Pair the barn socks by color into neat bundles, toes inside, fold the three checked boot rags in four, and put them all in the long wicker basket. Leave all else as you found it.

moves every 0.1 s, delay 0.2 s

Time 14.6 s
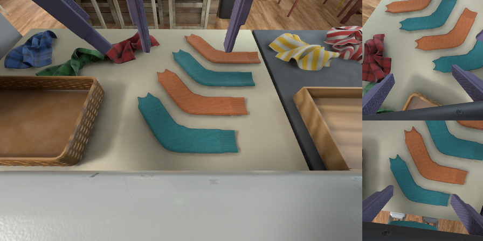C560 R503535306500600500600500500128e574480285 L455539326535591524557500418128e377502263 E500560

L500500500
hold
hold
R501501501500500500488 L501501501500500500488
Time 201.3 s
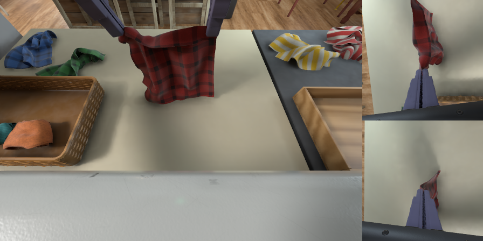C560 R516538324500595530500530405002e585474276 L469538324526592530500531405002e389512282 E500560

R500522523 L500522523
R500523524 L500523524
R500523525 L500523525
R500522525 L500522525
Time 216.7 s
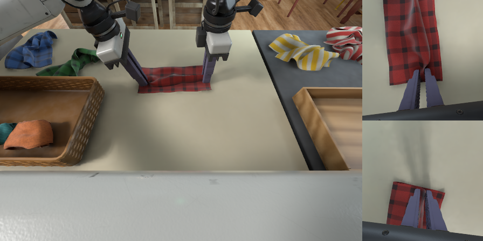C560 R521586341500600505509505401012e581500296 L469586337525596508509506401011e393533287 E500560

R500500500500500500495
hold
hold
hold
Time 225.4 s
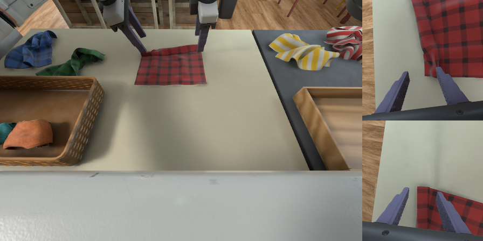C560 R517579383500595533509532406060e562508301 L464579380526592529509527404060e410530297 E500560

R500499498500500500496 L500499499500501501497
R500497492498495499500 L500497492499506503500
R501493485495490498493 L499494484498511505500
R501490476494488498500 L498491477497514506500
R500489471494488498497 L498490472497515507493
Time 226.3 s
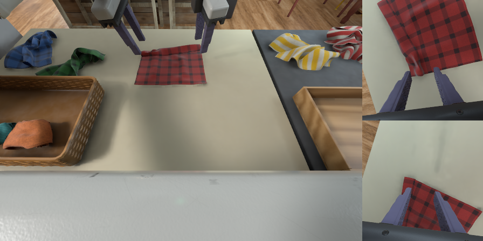C560 R518574369497597522532522408050e571501298 L463574366519596518479522405050e406525295 E500560

R500506473494489498500 L501506474497513506500
R500507472495490498500 L502507473496513506500
R500507472495490499500 L503508474496513506500
R500508473494489499496 L503509475497513506497
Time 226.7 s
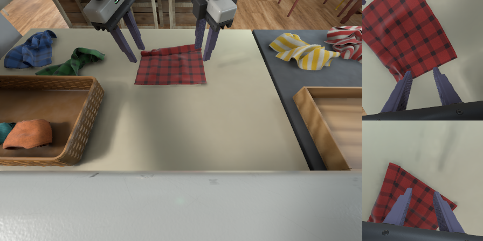C560 R518575356498599514548513413047e576500297 L464575354513599510458515411047e404525294 E500560

R501509476494489498500 L502509477497513506500
R500508478494489498500e501499500 L501508479497513505500
R500506482495490498500 L502506483497513505500
R500504487495490498500 L501504488497511506500
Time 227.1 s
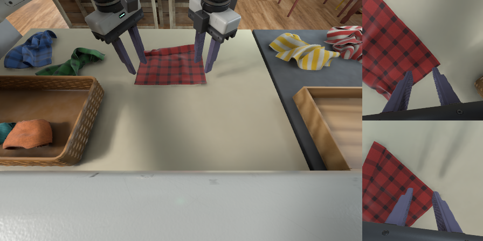C560 R518579345498600506562506422043e579500296 L465579343506600504440506420044e404526294 E500560

R500503493 L501502493498507504500
R500501498499498500500 L501501498499502501497
L500500500500500500497
L500500500500500500497
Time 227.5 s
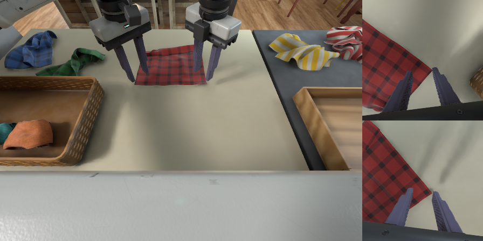C560 R518580340500600500570500429043e578501297 L465580339499600500429500429044e406526295 E500560

hold
hold
R500505500 L499505501
R500510500 L498510502
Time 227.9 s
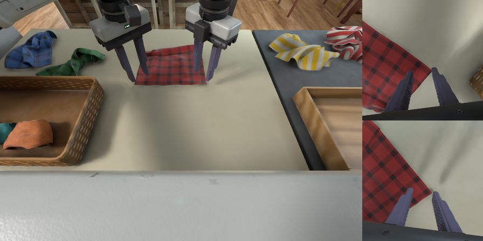C560 R518580340500600500571500429043e578501297 L465580339499600500429500429041e406526295 E500560

R499514500 L498514503
R499514500 L498514503e498504499
R499510500 L499511502e500501500
R500506500 L500506501
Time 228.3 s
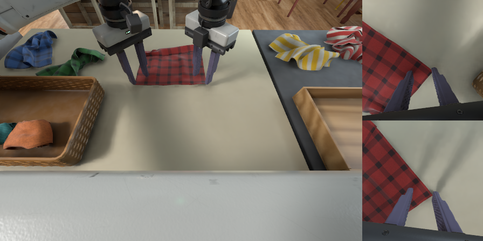C560 R518586340500600500571500429043e578504298 L465586340499600500429500429041e405528295 E500560

R500504500
R500502500500500500494 L500502500500500500497
R500502501 L501502500
R499502501499500500490 L501502501500500500491
R498502502 L502502501
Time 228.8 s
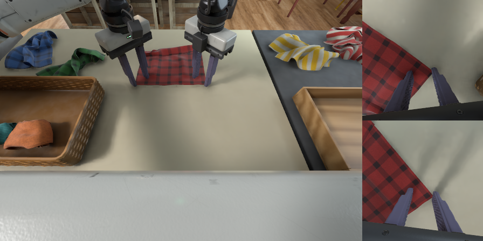C560 R518587340500600500571500429043e578504298 L464587340500600501429500429041e405528295 E500560

R498502502500500500495 L502502502500500500490
L502502501
R499502502500500500496 L502502501499500500495
R498502502 L502502502
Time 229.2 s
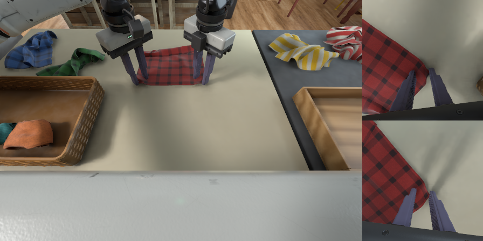C560 R517587341500600500570500429029e577505298 L465587341500600501430500429029e406528295 E500560

R498502502500500500496 L501502502500500500496
L502502502
R499502502500500500495 L502502501500500500496
R498502502 L502502502
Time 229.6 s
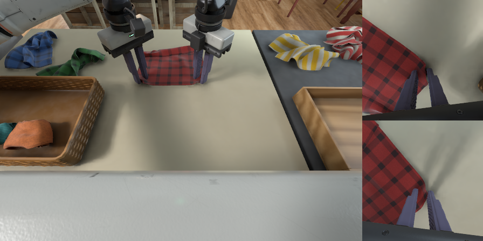C560 R516587342500600500570500429021e576505299 L466587342500600500430500429020e407528296 E500560

R498502502500500500496 L501502502500500500496
R498502502 L502502501
R499502502500500500494 L502502501500500500494
R498502503500500500494 L502502502500501500494
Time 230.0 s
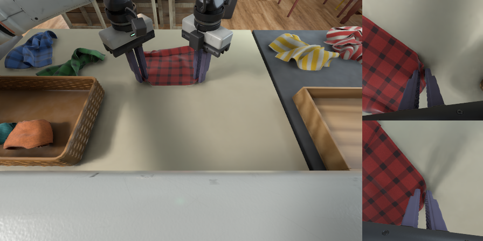C560 R516587342500600500570500429012e575505299 L466587342500600501430500429012e408528296 E500560

R498502503500500500495 L502502503499501501495
R498502503 L502502503
R499501502 L501502501500500500500
R499497501 L501498500
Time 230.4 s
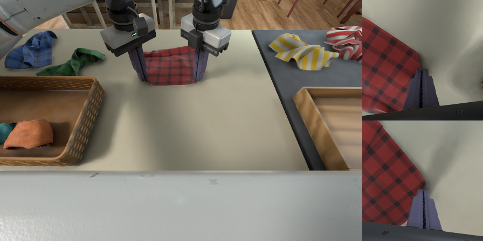C560 R515587343500600500570500429002e574505299 L467587343499600500429500429002e409528297 E500560

R500493501 L501493500
R500489500 L501489500
R500488500 L500489500
R500493500 L500493500
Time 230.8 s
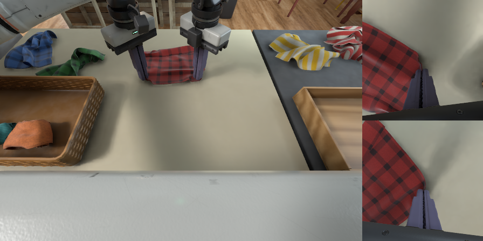C560 R515585343500600500570500429002e574504299 L468585343500600500429500429002e409527297 E500560

hold
hold
hold
R500503500 L500503500
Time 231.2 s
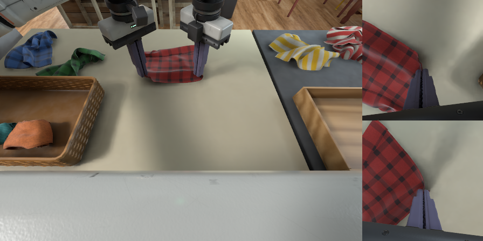C560 R515582343500600500570500429002e574504298 L468582343500600500429500429002e410526297 E500560

R500506500 L500506500
R500508500 L499508500
R501507500500500500515 L499507500500500500514
R502504498 L498504498
R505501496500500500532 L496501496500500500531
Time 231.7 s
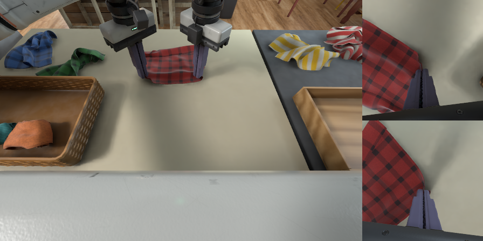C560 R514585343500600500570500429002e574505299 L468585343500600500429500429002e409527297 E500560

R506499494 L494500494
R507499493500500500540 L493500493500500500528
R506499493500500500525 L493499493
R505498495 L495497495500499500500
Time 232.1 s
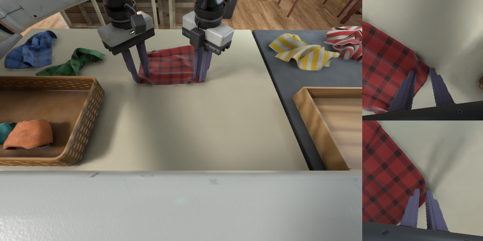C560 R516585341500600500570500429036e577504298 L466585341500600500429500429044e406528295 E500560

R503492498500503500500 L498491498500496500500
R501484500500506500500 L500484500500494500500
R499481500500508500500 L501481500500493500500
R499483502499509500500 L501483502500492500500
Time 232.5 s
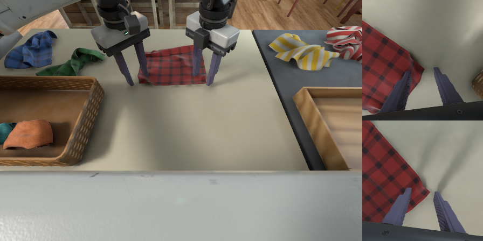C560 R518583340500600500568500427050e579502297 L464583339500600501432500427049e405526294 E500560

R499490508499512500500 L500490508499488500500e507490503
R499497515500515500500e488497502 L500498515499484500500e509494504
R499501521500517500500 L500501522500483500500
R499502526500517500497 L501502526501483500497
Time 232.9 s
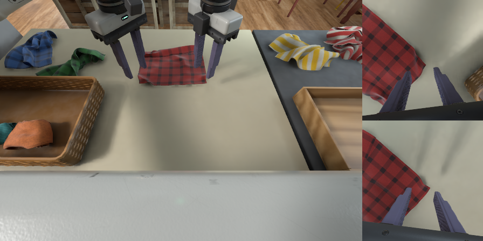C560 R518577342500600500555500417050e576500297 L464577342500600500445500417049e407523296 E500560

R499503529500517500500 L501502530501483500497
R499502531501517499500 L500502532500483500500
R500502531501518499500 L500502531500482500500
R500502528501518500500 L500502528501482501500
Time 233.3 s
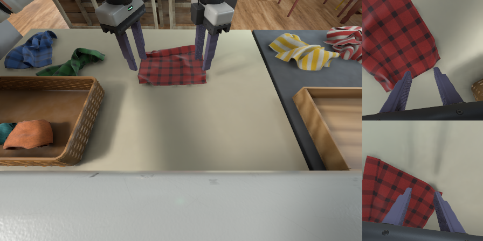C560 R518578354500600499531499405047e567504300 L464578354500600500468500405049e417523299 E500560

R500502523501517500500 L500501523502483501500
R500501517501516500500 L500501517502484500500
R499500510501510500500 L499500510501490500500
hold
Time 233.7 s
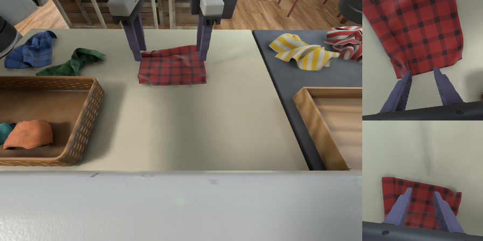C560 R517578365500600499505499400047e556510301 L464578365500600500494500400046e426522302 E500560

hold
hold
hold
hold
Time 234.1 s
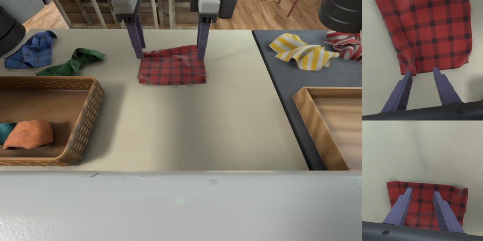C560 R517578366500600500499500400047e555510301 L464578366500600500500500400046e427522302 E500560

R500502500500500500497 L501503499500500500488
R501504499 L501506498500500500477
R501506499 L501508498
R501506499 L501509498500500500466
R500507499500500500497 L501509497
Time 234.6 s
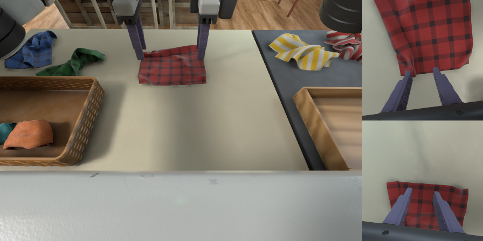C560 R518579366500600500499500400047e556511301 L464580366500600500500500400046e426523302 E500560

R501508499 L501509498
R501507499 L501509499
R501506499 L501509500
R500506499 L500508500
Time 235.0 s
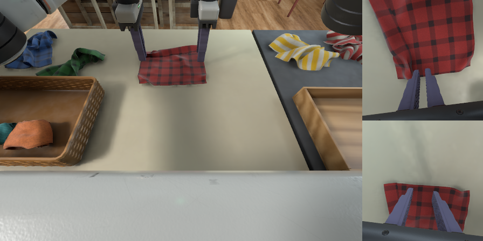C560 R518583366500600500499500400043e557512302 L465584365500600500500500400012e425526302 E500560

R500506500 L500506500500500500509
R500505500
R500505500 L500501500500500500518
R500505500
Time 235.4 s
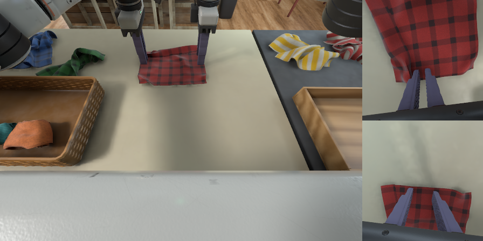C560 R518585365500600500499500400043e558513302 L465587365500600500500500400012e425527302 E500560

R500504500 L500501500500500500509
hold
hold
R500500500500500500497
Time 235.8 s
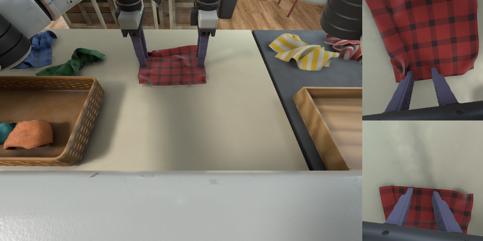C560 R518587365500600500499500400043e558513302 L465587365500600500500500400039e425527302 E500560

R500500500500500500509
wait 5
R500502500 L500502500
hold
R500502500
R500502501500500500495 L500503500500500500496
hold
R500502500
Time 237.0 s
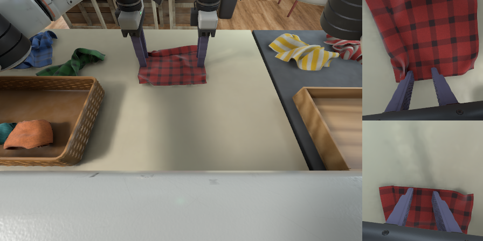C560 R518587366500600500499500400042e558513302 L465587365500600501500501400039e425527302 E500560

hold
hold
hold
R500502500500500500496 L500502500500500500496
hold
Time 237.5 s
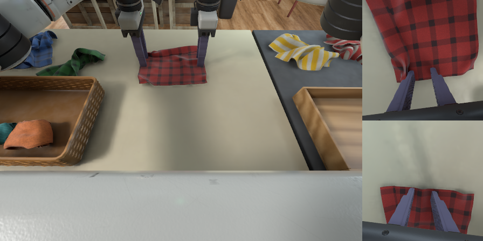C560 R518587366500600500499500400037e558513302 L465587365500600500500500400035e425527302 E500560

hold
R500502500499500500496 L500503501500500500497
L500503501500500500497
hold
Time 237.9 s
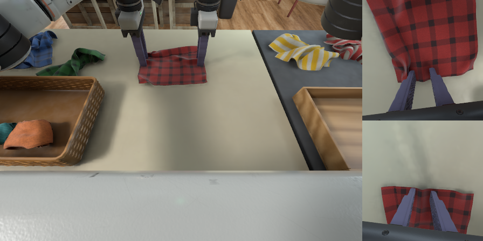C560 R518587365500600500499500400029e558513302 L465587365500600500500500400028e425527302 E500560

hold
R500502501500500500496 L499502500500500500495
hold
hold
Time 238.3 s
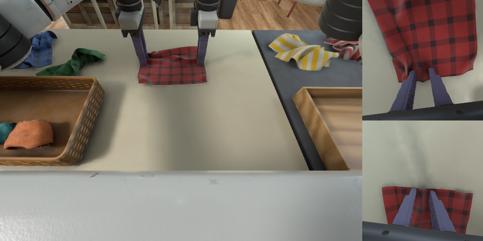C560 R518587366500600500499500400025e558514302 L465587365500600500500500400028e425527302 E500560

R500502500
hold
hold
R500502500500500500496 L500503501500500500497
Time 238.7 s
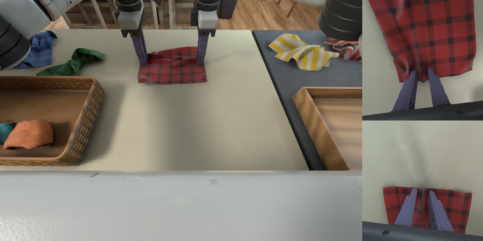C560 R518587366500600500499500400025e558513302 L465587365500600500500500400024e425527302 E500560

hold
R500502500500500500496
hold
hold
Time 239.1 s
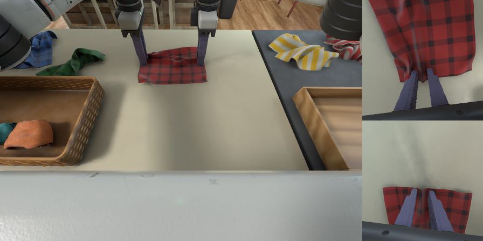C560 R518587366500600500499500400021e558513302 L465587365500600500500500400021e425527302 E500560

R500502500500500500495 L500502501500500500495
hold
hold
R500502501499500500496 L500502500500500500497
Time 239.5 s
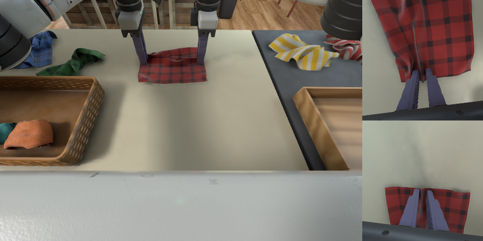C560 R518587365500600500499500400016e558513302 L465587365500600500500500400016e425527302 E500560

hold
hold
hold
R500502500500500500494 L500503500500500500494
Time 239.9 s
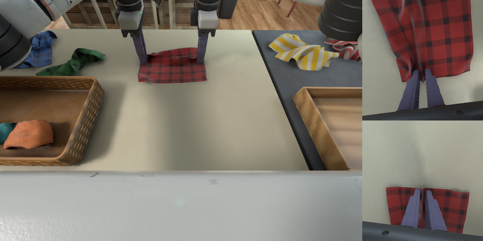C560 R518587366500600500499500400012e558514302 L465587365500600500500500400013e425527302 E500560

R500502500500500500494e501500500 L500503500500500500494e500497500
R500502500500500500495e500499500 L500502501500500500495
hold
hold
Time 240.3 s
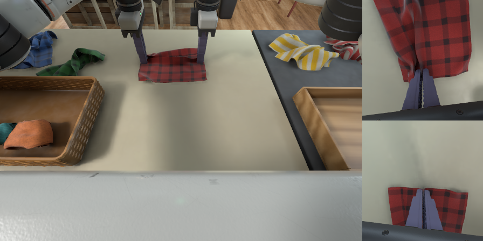C560 R518587366500600500500500400003e558513302 L465587365500600500500500400004e425526302 E500560

hold
hold
hold
hold
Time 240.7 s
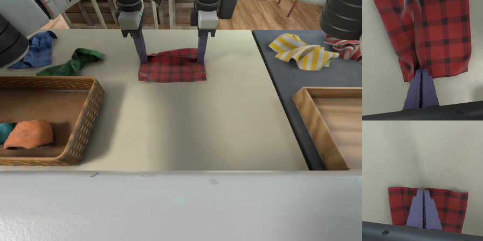C560 R518587366500600500500500400002e558513302 L465587365500600500500500400002e425526302 E500560

hold
R500500499 L499500500
R500495498 L499495499
R500489498 L500489498
R500484497 L501484497
R500484496 L500485497
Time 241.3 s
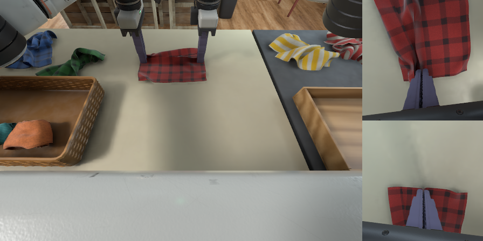C560 R518585365500600500500500400002e559512302 L465585364500600501500501400002e424525301 E500560

R500487496 L500487497
R500492498 L500491498
R501496499 L500496499
hold
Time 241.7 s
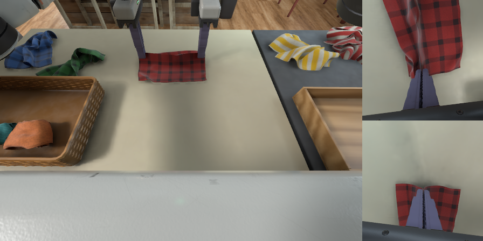C560 R518579363500600500500500400002e560508301 L465579363500600501500501400002e424523301 E500560

L500500500
hold
hold
R500495498502500500500 L500495498501500500500
R500487496504500500500 L500487496503500500500
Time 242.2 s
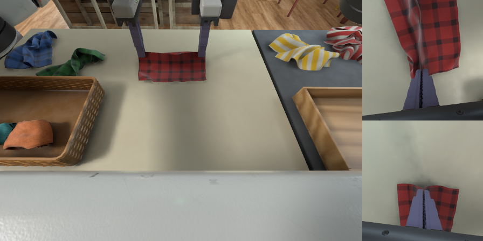C560 R518579363500600500500500400002e560508301 L465579363500600500500500400002e424522301 E500560

R500478494505500500500 L500479493505500500500
R500474491504500500500 L499474492505500500500
R500470490504500500500 L499470491504500500500
R500468490504500500500 L500468490503500500500
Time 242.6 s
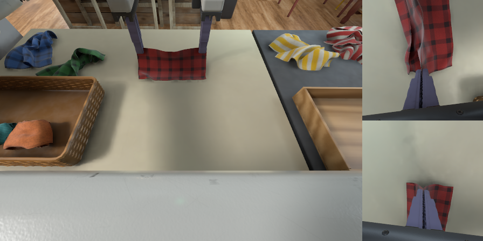C560 R518571361500600506499506400002e566501298 L465571361500600507500507400002e418519299 E500560

R500468490504500500500 L500468489504500500500e491483494
R500470490504500500500e508479488 L500470490504500500500e490483493
R501475491504500500500e507481489 L499475492504500500500
R500481493504500500500 L500481494504500500500
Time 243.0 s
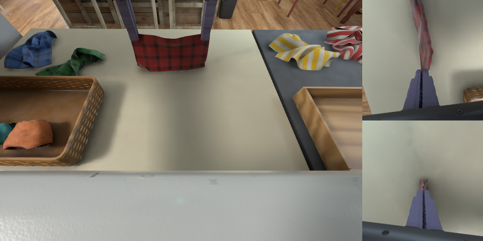C560 R518557356500599513499513401002e571491294 L465556356499599513500513401002e414512297 E500560

R500490497 L500490497503500500500
R500496499501500500500 L500496499
hold
hold
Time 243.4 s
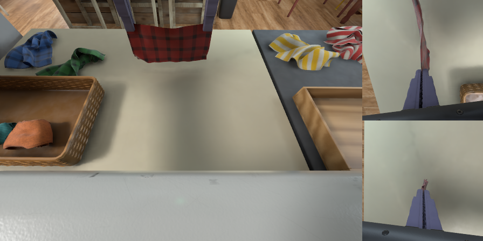C560 R518551354500599517499517401002e573487291 L465551354499598518500518402002e412510296 E500560

hold
hold
hold
hold
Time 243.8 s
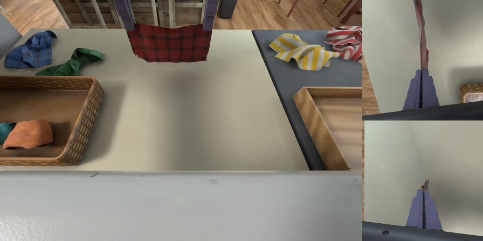C560 R518551354500599517499517401002e573487291 L465551354500598517500517402002e412510296 E500560

hold
hold
hold
hold
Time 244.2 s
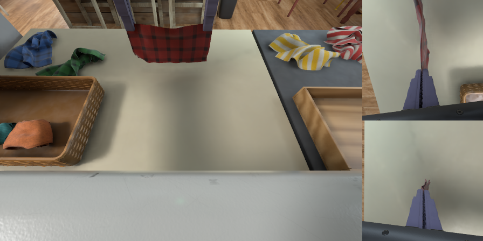C560 R518551354500599517499517401002e573487291 L465551354499598517500517402002e412510296 E500560

hold
hold
hold
hold
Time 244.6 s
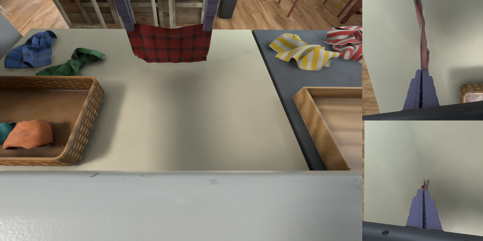C560 R518551354500599517499517401002e573487291 L465551354499598517500517402002e412510296 E500560

hold
hold
hold
hold
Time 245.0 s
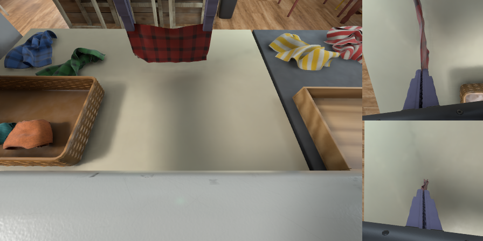C560 R518551354500599517499517401002e573487291 L465551354499598517500517402002e412510296 E500560

hold
hold
R500507499503500500500 L500507498503500500500
R500514497506500500500 L500514497506500500500
R500518496507500500500 L500519496507500500500
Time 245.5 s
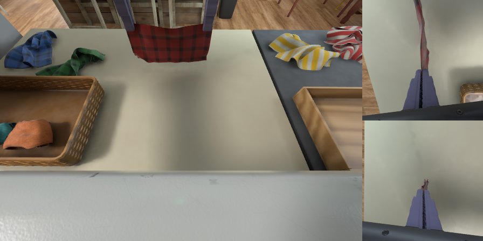C560 R518552354500598519499519402002e573487291 L465552354499598519500519402002e411511295 E500560

R501521494507500500500 L500522494506500500500
R501524489507500500500 L500524489507501500500
R500524484509500500500 L500524483508501499500
R499524479510500500500 L499524478509500499500
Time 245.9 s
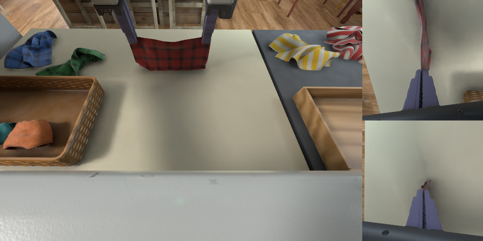C560 R518562351500596529500529404002e579486289 L465562351499596530500530404002e403516293 E500560

R499525476509500500500e505490491 L499525476509500500500
R500524475509500500500 L500524475509500500500
R500522474509500500500 L500522475509500500500e485508490
R500520474509500500500 L500521475509500500500
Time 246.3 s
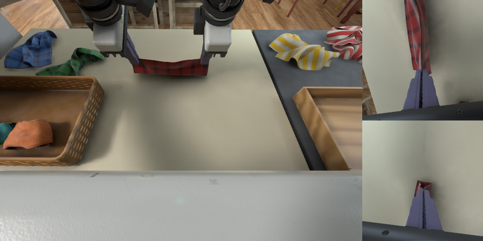C560 R518572341500590544500544410002e582482285 L465572341500590543500543410002e394522288 E500560

R500519476509500500500 L500520477509500500500
R500516479507500500500 L500517479507500500500
R500514482506500500500 L500513482506500500500
R500511486506500500500 L500510485506500500500
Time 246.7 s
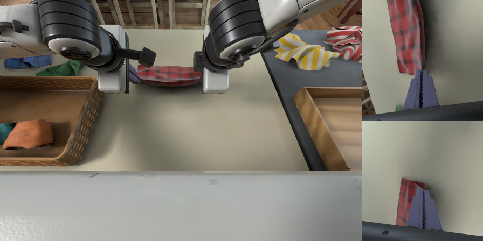C560 R518581331500584555500555416002e579480285 L465581331500583555500555417002e390527285 E500560

R499508488506500500510 L500508488506500500510
R500503492 L499504493
R501500496501501500522 L500500496501500501522
R501497498 L500497498
